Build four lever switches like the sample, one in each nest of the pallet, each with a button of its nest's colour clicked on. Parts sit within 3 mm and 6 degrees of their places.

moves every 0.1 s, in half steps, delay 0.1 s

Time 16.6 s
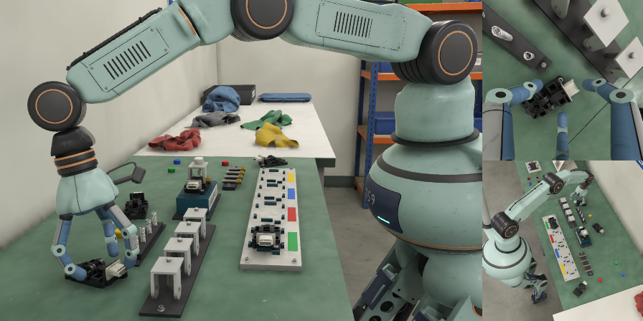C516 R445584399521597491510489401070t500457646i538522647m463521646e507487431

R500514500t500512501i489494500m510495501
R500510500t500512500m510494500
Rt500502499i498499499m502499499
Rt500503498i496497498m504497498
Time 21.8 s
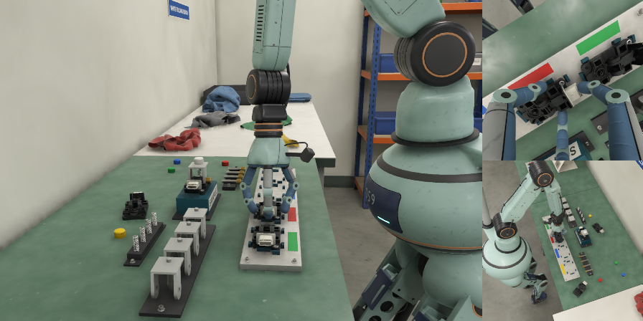C516 R513584452499598480410491458057t500463646i530518646m468519646e531438461

Rt500496500
Ri503502500
R500498500i503502500m499501500
R500494500t500499500m499501500
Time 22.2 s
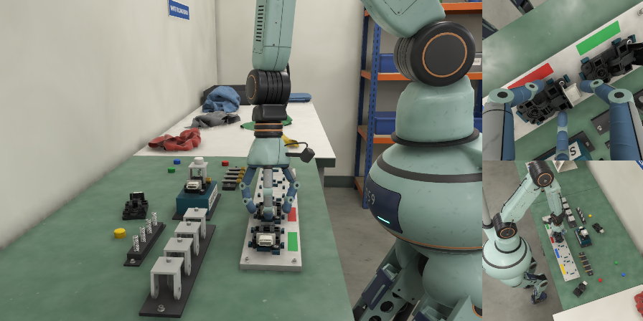C516 R513584452499598480410491458065t500459646i534520646m464520646e531438461

R500486500498498500500t500498500i503502500m498501500
R496464499500496500500i502501501
R489442502502490498500
R470426507505480497500
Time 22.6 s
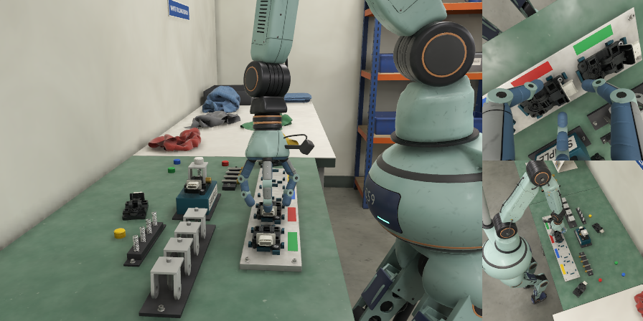C516 R512578452500598480411491456069t500457646i537521646m463521646e534435461

R451422516507472497500
R429434524509466495500
R414450530511462494500
R407468533511460494500
